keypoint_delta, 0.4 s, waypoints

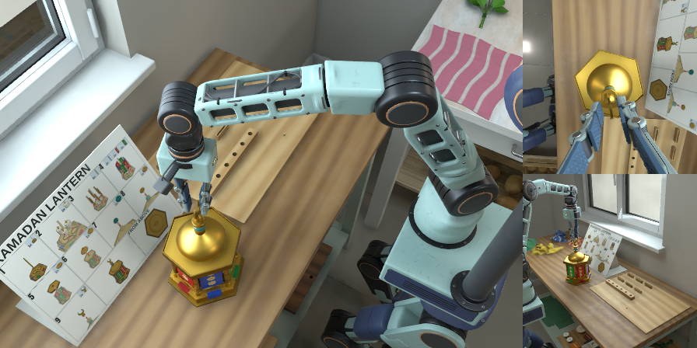R -125 936 603, 0 100 0, -98 0 19, 24. Base. Camera 1242, 1 81 59, 100 -1 0

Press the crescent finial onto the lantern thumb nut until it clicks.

R532455502540499493461499509 B500500500
